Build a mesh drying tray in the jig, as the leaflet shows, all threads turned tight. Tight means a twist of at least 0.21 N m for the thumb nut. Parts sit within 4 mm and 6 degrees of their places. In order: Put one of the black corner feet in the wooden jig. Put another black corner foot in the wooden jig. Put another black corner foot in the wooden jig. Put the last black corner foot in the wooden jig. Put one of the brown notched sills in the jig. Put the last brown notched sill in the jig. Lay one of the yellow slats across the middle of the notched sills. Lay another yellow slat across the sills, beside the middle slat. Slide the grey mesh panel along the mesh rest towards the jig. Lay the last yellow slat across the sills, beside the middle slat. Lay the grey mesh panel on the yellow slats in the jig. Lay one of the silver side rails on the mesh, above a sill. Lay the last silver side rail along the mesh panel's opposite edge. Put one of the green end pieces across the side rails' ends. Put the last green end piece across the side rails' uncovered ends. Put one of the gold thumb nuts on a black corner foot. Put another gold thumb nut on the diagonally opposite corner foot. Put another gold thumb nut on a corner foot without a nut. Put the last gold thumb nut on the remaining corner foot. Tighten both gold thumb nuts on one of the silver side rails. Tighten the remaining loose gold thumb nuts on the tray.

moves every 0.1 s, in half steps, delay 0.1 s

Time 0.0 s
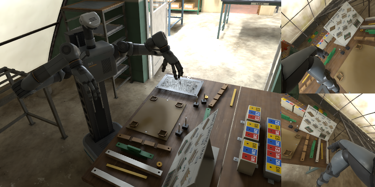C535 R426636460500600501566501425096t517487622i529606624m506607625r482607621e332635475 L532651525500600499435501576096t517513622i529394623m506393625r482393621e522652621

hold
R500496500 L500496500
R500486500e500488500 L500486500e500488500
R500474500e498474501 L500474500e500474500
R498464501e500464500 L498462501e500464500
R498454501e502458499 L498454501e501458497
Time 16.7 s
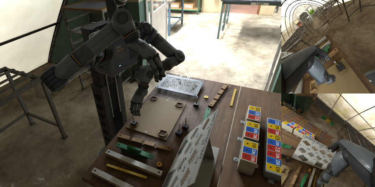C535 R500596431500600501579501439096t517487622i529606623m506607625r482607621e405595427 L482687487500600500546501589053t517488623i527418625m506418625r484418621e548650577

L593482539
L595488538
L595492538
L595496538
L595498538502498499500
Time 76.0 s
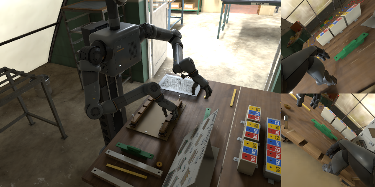C535 R528706489501600500591499459026t517526623i525569625m506568624r486568621e421670467 L583691522500600499411500546067t517493624i527412625m506407625r487460567e549630623

R500494500t500492500i501507500m500508500r499507500 L594506532t500486500i499511500m500512500
R500490500t500493500i501507500m500506500e505496491 L597506535i499512500m500512500e508474503
R500482500i500504500m500503500 L597506535t500493500i499505500m500512500
R500474500r500502500 L599506534t500498500i500505500m500507500
R500466500501500502500i500499500 L597508535t500498500m500506500
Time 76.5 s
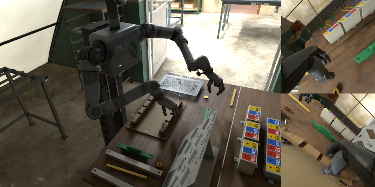C535 R528703489501600500591499459040t517519623i526576625m506575624r485575621e422669466 L609693531500600499411500546035t517478624i526428625m506425625r487460567e551624624

R500462500 L597510535t500497499i500504499m500502499
R500466500 L597512535t500499500i500501500m500502500
R500476500 L597512535m500502500
R500486500 L589514532
L578516526m500501500
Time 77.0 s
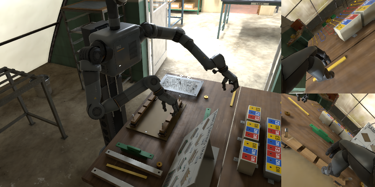C535 R528695489500600500591500459040t517518623i526575625m506575624r485575621e424669465 L636696541500600499411500546030t517477624i526430625m506430625r487460567e554624618

L559518520
L532520511
L509518505
L501508502
hold
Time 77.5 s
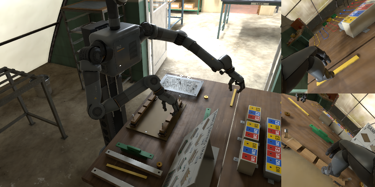C535 R528694489500600500591500459040t517518623i526575625m506575624r485575621e425669465 L646701544500600499411501546030t517477624i526430625m506430625r487460567e557627610

hold
hold
hold
L499510498e503498496
L497524499
L500540500
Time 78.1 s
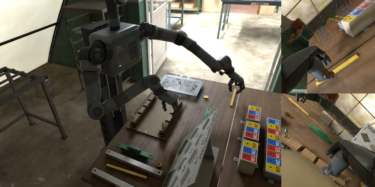C535 R528695489500600500591500459040t517518623i526575625m506575624r485575621e425669465 L646703544500600499411501546030t517477624i526430625m506430625r487460567e557627610

L500554500
L500546500
L498530501
L498514501
hold
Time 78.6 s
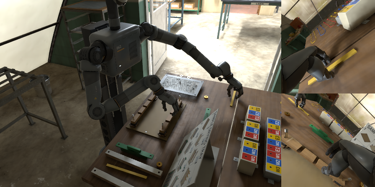C535 R528694489500600500591500459040t517518623i526575625m506575624r485575621e425669465 L646713544500600499411501546030t517477624i526430625m506430625r487460567e557633606

L500500500
hold
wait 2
R502496490 L500500500t500494500i499506500m500505500
R503492479 L500502500
R506486462 Lt500494500i499506500m500505500
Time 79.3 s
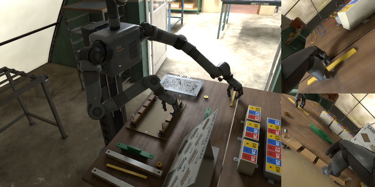C535 R528694489500600500591500459040t517518623i526575625m506575624r485575621e425669465 L646714544500600499411501546028t517476624i525431625m506431625r487460567e556633605

R508480445 Lt500494500i499506500m500506500
R510474426 Lt500494500i499506500m500505500
R512470416 Lt500494500i499507500m500506500
R511472423e500476464 Li499507500m500506500
R509476436 Lt500497499i500503499m500501499
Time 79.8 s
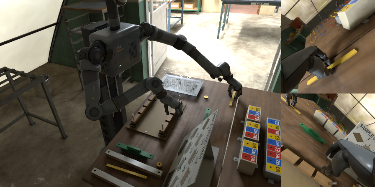C535 R531688472500600500591500459040t517518623i526575625m506575624r485575621e424666459 L646714544500600499411501546012t517468624i525440625m506439625r487460567e556633605

R505482455 L501502502t500491497i500504498m500502498r500499499
R503490474 L501500502t501486495i500506497m500504497r500500497
R503496487 L501490502t501483495i499508497m500506498
L496476500499502498500t502485495m500506497r500500497
L471464492500512500500r500500497
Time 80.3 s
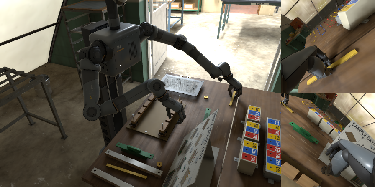C535 R532685461500600500591500459040t517518623i526575625m506575624r485575621e425662454 L646713544500600499411501546009t516466624i525441625m506440625r487460564e557633606

R498498501 L446458484500522500500m500507497r500500497
L422458478500528500500r500500497
L404464473500532500500
L396468471500534500500t502486496i499509497r500500497
L396472471501534502500
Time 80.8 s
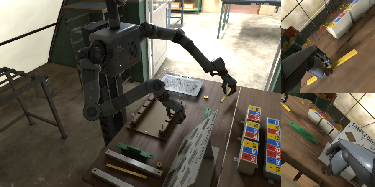C535 R532684461500600500591500459040t517518623i526575625m506575624r485575621e425662454 L630703540501600499422502563009t517466624i525441625m506440624r487460560e554625618

L398474470499534503500
L396474469499534503500m500506498r500499499e493460526
L394476470499534503500e494460521
L394478470501536502500
L394480470501536502500m500506497r500499499
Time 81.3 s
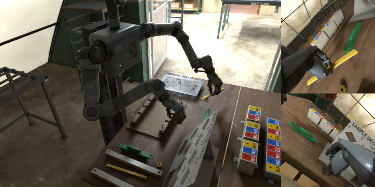C535 R532684461500600500591500459040t517518623i526575625m506575624r485575621e425662454 L602696532501600499446501584009t517467624i525441625m506441625r487459558e551615627

L393480468498534501500
L396482469498534501500
L396482469501534502500
L394482470501534502500
L394484470501534502500
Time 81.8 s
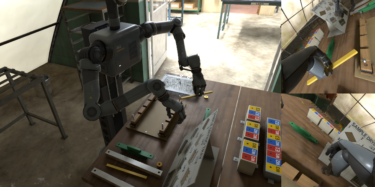C535 R532684461500600500591500459040t517518623i526575625m506575624r485575621e425662454 L573690523501600499476501597009t517467624i525441625m506441624r487458557e550611629

L395488467501534502500
L393490468501536502500
L396490469498534501500
L394492470498534501500
L394494470500534500500
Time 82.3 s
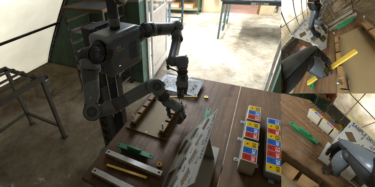C535 R532684461500600500591500459040t517518623i526575625m506575624r485575621e425662454 L544687515501600499508501600009t517467624i525441625m506441624r487458557e552616626

L394500470501534502500
L396508469501534502500e515550444
L403520470500532500500
L430542481500526500500
L462558492500516500500
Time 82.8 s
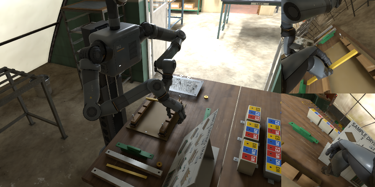C535 R532684461500600500591500459040t517518623i526575625m506575624r485575621e425662454 L515689507501600499539500592009t517467624i525441625m506441624r487458557e555630612

L486552498498508501500
L498534501t503485496r500499500
L501516502
L500504500
hold
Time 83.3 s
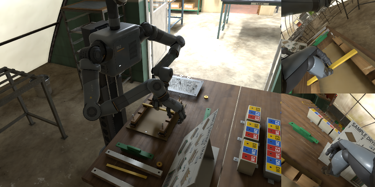C535 R532684461500600500591500459040t517518623i526575625m506575624r485575621e425662454 L511700505500600499547501588009t517467624i525441625m506441624r486457557e553637609

hold
hold
L499502498503498501500
L499504494504496500500
L498506492504496500500
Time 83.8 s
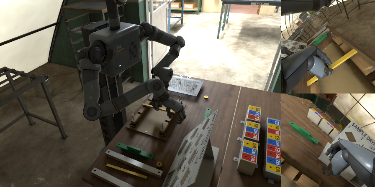C535 R532684461500600500591500459040t517518623i526575625m506575624r485575621e425662454 L510700505500600500546500589009t517467624i525441625m506441624r486457557e553637609

L499506494
L499506498
L499506498
hold
L501502502
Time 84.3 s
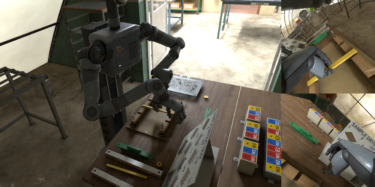C535 R532684461500600500591500459040t517518623i526575625m506575624r485575621e425662454 L510702504500600502544498590009t517467624i525441625m506441624r486457557e553639607

L503502505
L501502502500498500500
hold
L499500498500502500500
L500502500500504500500
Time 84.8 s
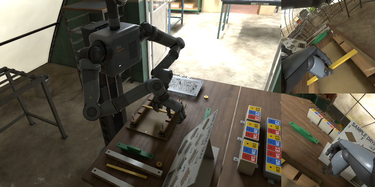C535 R532684461500600500591500459040t517518623i526575625m506575624r485575621e425662454 L510702504500600502544499590009t517467624i525441625m506441624r486457557e553639607

L500504500
L500504500500498500500
L498506501
L498508501
hold
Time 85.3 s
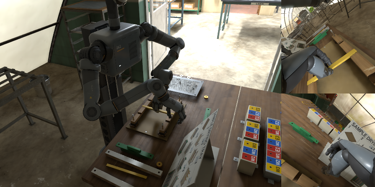C535 R532684461500600500591500459040t517518623i526575625m506575624r485575621e425662454 L510704504500600502544498590009t517467624i525441625m506441624r486457557e552639607

hold
Lt502485495m500505498
Rt500499500i500503500m500501500
Rt500491502i501511502m500507502r501493498
Rt500480501i502520501m500518502r502477484
Rt500476499i502522499m500526500r502465461
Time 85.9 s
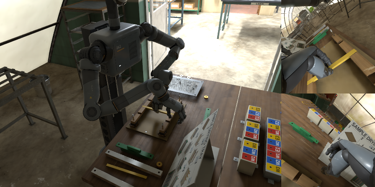C535 R532684461500600500591500459046t517516624i526579626m506577625r485574621e425662454 L510704504500600502545499590009t517467624i525441625m506441624r486457557e552640607

Rt500478497i502519497m500524499r501475454
Ri501512497m500515498r500490465
Rm500507499r500499486
Rr500500494
Rt501500500i500498501m500499500r500500497 Lt502487496m500504498
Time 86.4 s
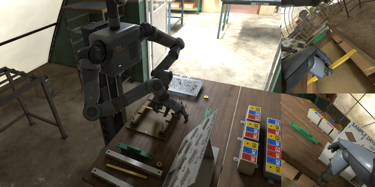C535 R532684461500600500591500459096t517488622i529605623m506606625r487540570e425662454 L510704504500600502544499590009t517467624i525441625m506441624r486457557e552640607

R496500497500498500500t500506502i499489502m500493500 Lt501494499i500504499m500502500
R489502492500494500500t500511502i498484502m500488500 L500498500t500501500i500499500m500499500
R480504483500486500500t500516501i499487500m500488500 L500496500i500499500
R469506473500478500500i499491499m500488500 Lt500501500i500498500m500498500
R458508465500472500500t500509499i499491499m500488500 L499496498t500502500i500498500m500498500
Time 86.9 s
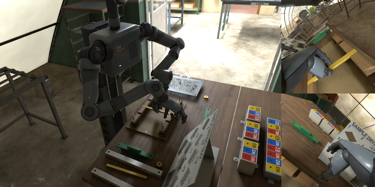C535 R530685459500600500593500464079t517498624i528591625m506596625r487540567e421661452 L510704504500600502544499590012t517468624i525440625m506440625r486457557e552639607

R452508457500468500500t500510500i499488500m500488500 L499496498t500504500i500496500m500496500
R448508454500464500500t500513500i499487500m500488500 L500492500t500507499i501492499m500493499r500502504
R448508454501464502500t500513500i499488500m500488500 L500488500t500505499m500495500r500501505
R448508454501464502500t500510500i499490500m500488500 L500478500i500496499m500497500r500501505
R448510454500462500500t500509500i500495500m500495500 L500464500498500501500i500499500r500501506
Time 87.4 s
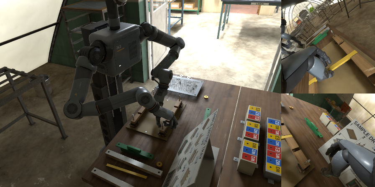C535 R517687448500600500600500494043t517516624i526574625m506577625r487540567e404651445 L510702504500600502544499590025t517474624i525433625m506433624r487459560e553639607

R447510455500462500500t500507500i500497500m500495500 L501464502
R447510455500464500500t500503500m500496500 L501472502498500501500r500501504
R448510452501464502500t500499500m500499500 L500484500
R448510454501464502500t500504499i500497500m500497499r500500499
R448510454500462500500t499500500i500501500m500499500r500500499
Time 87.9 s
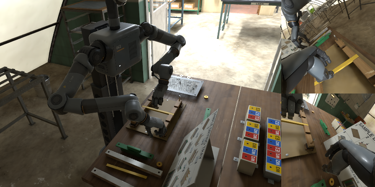C535 R503690435500600500596500528028t517524624i525568625m506568625r487540567e392636440 L510694504500600500545500590026t517475623i525432625m506432624r487460566e554635608

R447512455500462500500t500505499i500498499m500497499
R447510455501462502500t500500501i500501500m500500501r500500501
R448510454501464502500m500501500r500500501 Lt500499500
R449512456500464500500t500499500m500501500
R449512456500462500500
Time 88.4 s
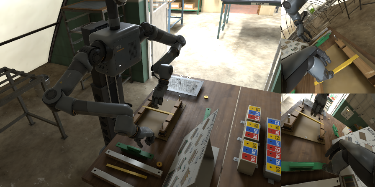C535 R488693422500600500580500559024t517526624i525567624m506567625r487540567e390630438 L510694504499600500544500590026t517475623i525432625m506432624r487460567e554635608

R448512454501462502500
R448514454501464502500
R449516456498464501500
R449516456498462501500
R454516460501466502500
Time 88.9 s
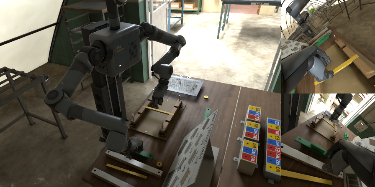C535 R474697410501600500555499583025t517526623i525568625m506567624r487540567e394630437 L510694504499600500544500590026t517474623i525432625m506432624r487460567e554635608

R463516465501472502500
R475518477498480501500
R488520490498490501500
R496512497
hold
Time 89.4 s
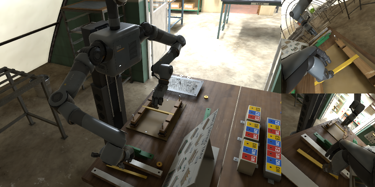C535 R466701402500600501535499594025t517526623i525568625m506567624r487540567e399632435 L510694504499600500544500590026t517474623i525432625m506432624r487460567e554635608

hold
hold
hold
R498512501
R498526501
R499544503500502500500
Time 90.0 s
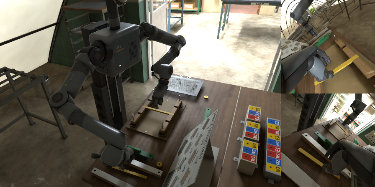C535 R465704402500600500535500594025t517526623i525568625m506567624r487540567e399632435 L510694504499600500544500590026t517474623i525432625m506432624r487460567e554635608

R500556500
R500548500
R500530500
R501514502
hold
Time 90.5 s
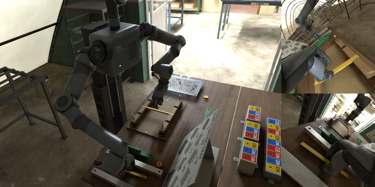C535 R465715402500600501536499593025t517526623i525568625m506567624r487540567e402637437 L510694504499600500544500590026t517474623i525432625m506432624r487460567e554635608

R498500501
Rm500501501
R500500500
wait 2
R500500500t500504500i500495500m500494499
R501502497500502500500
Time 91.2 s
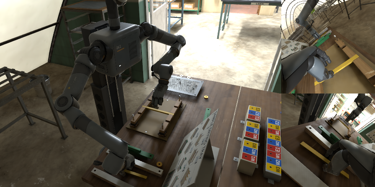C535 R465715402500600500536500593025t517526623i525568625m506568625r487540567e402638437 L510694504499600500544500590026t517474623i525432625m506432624r487460567e554635608

Ri500495500m500494500
Rt500503500i500495500m500495500
Rt500503500i500495500m500495500
Rt500503500i499495500m500495500
Rt500499500i499494500m500499500
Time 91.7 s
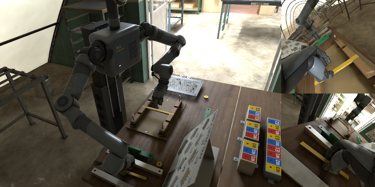C535 R465715402500600500537500593012t517531623i525560625m506559625r487540567e403638437 L510694504499600500544500590026t517474623i525432625m506432624r487460567e554635608

Ri500496500m500501500
Rt500505499i500497499m500497499r500500499
Rt501512497i500496498m500495498r500500497
R498492501t501515496i500495497m500493497
R498478501500502500500i500494497r500500497
R500460500500508500500i499493497m500493497r500500497
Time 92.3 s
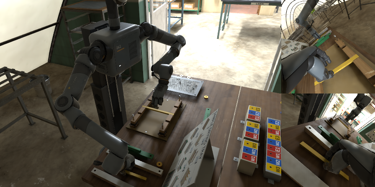C535 R465715402500600500537500593010t517532623i525558625m506558625r487540565e402638437 L510694504499600500544500590026t517474623i525432625m506432624r487460567e554635608

R500448500500514500500r500500497
R500456500500512500500i499493498r500500497
R501470502
R500484500500504500500r500500497
hold
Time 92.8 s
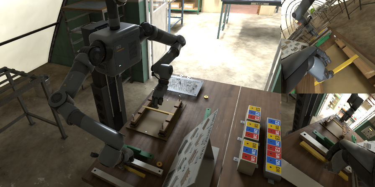C535 R465704402500600500544500590009t517532623i524558625m506557624r487540560e397633437 L510694504499600500544500590026t517474623i525432625m506432624r487460567e554635608

R500500500502500499500
Rr500501498
hold
L500498500
R500490500r500502499e498484496 L500490500e501488502
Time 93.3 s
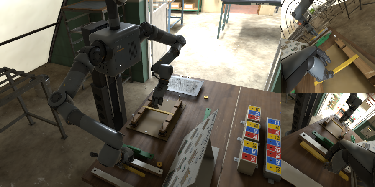C535 R465704402500600501545499589009t517532623i524558625m506557624r487541557e396633437 L510694504499600500544500590026t517474623i525432625m506432624r487460567e554635608

R500474500e498468496 L500476500e501474502
R500460500e497460499 L500460500e501460502
R501450502e497456499 L498450501e503454501
R498450501e496454500 L501450502e503454501
R498456501e498458501 L501456502e501458502
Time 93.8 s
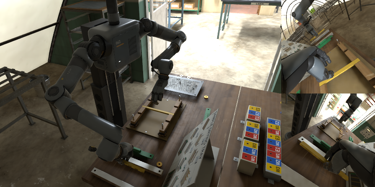C535 R465694402500600501545499589009t517532623i524558625m506557624r486543556e396624436 L510685504499600500544500590026t517474623i525432625m506432624r487460567e555627608

R500460500e500460500 L500460500e500460500
R502464499e500462500 L499464498e500462500
R500468500e501466502 L500468500e498464501
R501478502e504472503 L500478500e496470502
hold
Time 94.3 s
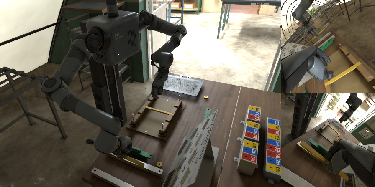C535 R465684402500600501545499589009t517532623i524558625m506557624r486543556e396613436 L510674504499600500544500590026t517474623i525432625m506432624r487460567e555617608

R500500500
hold
hold
hold
R503498510 L504504507
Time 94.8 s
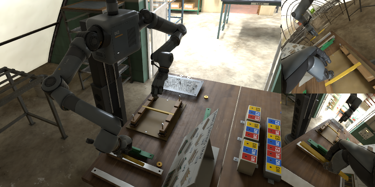C535 R465684402500600501545499589009t517532623i524558625m506557624r486543556e396612436 L510674504499600500544500590026t517474623i525432625m506432624r487460567e554615608

R510496524 L509514513
R519496544 L516526523
R527496565 L525538532497500499500
R534494583 L532550542
R538492595 L537558549
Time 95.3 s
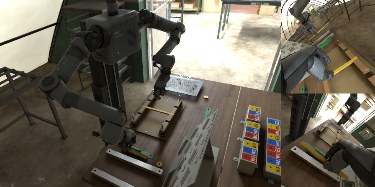C535 R470683414500600501545499589009t517532623i524558625m506557624r486543556e393612438 L515681510500600499544501590025t517474623i525432625m506432624r487460567e553613613

R540494599 L535554543
R542496600500500500500 L529544537
R541498598e500510504 L519530524
R541500598t502514496i500494498e505512502 L512518514
R541502598 L505508506
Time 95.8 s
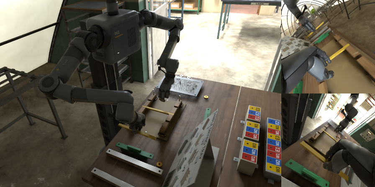C535 R481682441499600500545500589009t517532623i524558625m506557624r486543556e391614440 L522693519500600499545501590025t517474623i525432625m506432624r487460567e551609620

R542502600
R542504600
R541506598
R541512598499500498500
R541518598
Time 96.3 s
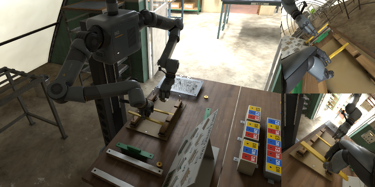C535 R492683468499600500545500589009t517532623i524558625m506557624r486543556e396622442 L523694520500600499544501590025t517474623i525432625m506432624r487460567e551609621

R540528594
R534540583
R522556554
R510564524
R502552508
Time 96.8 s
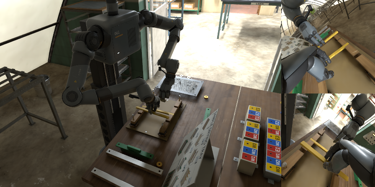C535 R501694488500600500544500590009t517532623i524558625m506557624r486543556e407634448 L523694520500600499544501590025t517474623i525432625m506432624r487460567e551609621

R500532500
R499514498
hold
hold
hold
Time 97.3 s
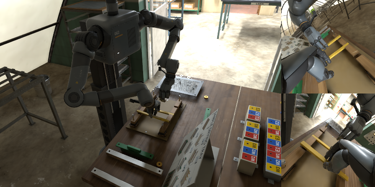C535 R501701489500600500545500590009t517532623i524558625m506557624r486543556e408637450 L523694520500600499544501590025t517474623i525432625m506432624r487460567e551609621

R500500500
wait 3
R501500502498498501500
R503504505496492502500
R504506507494490501500
R503508505
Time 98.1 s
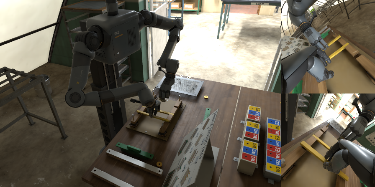C535 R502701489500600498541502591009t517532623i524558625m506557624r486543556e409637450 L523693520500600499544501590025t517474623i525432625m506432624r487460567e551609621

R501508502498498501500
R499504503
R499502503
R499502498
R498502496
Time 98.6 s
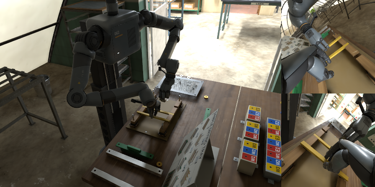C535 R502703490499600496540504592009t517532623i524558625m506557624r486543556e410638450 L523694520500600499544501590025t517474623i525432625m506432624r487460567e551609621

R499502498500498500500
R501502502
R501500502500502500500
R500502500500506500500
R500502500500502500500
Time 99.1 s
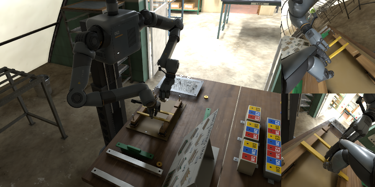C535 R502703490499600496540504592009t517532623i525558625m506557624r486543556e411638450 L523694520500600499544501590025t517474623i525432625m506432624r487460567e551609621

R500504500500498500500
R500506500
R500508500
hold
hold
